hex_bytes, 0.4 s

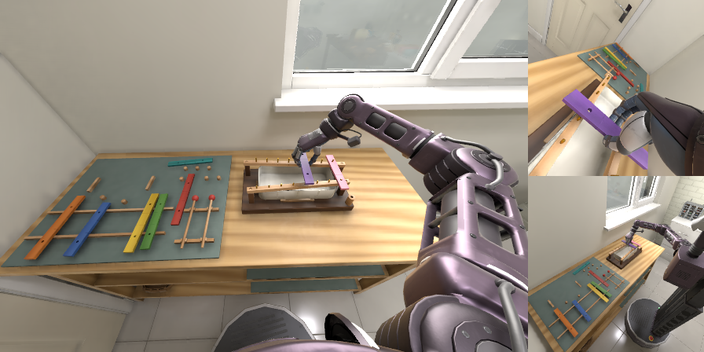R 134 396 425, 0 100 0, -100 0 -2, 21, tips 13 23 104, 20 57 105, 5 57 105, -8 36 47, -18 35 43. Base. Head -13 47. Camera 549, 0 73 68, 100 0 0

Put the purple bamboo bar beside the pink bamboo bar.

8027F87FC800800800EAE8008008008008008008008008008008008008008008007584E67FE800800
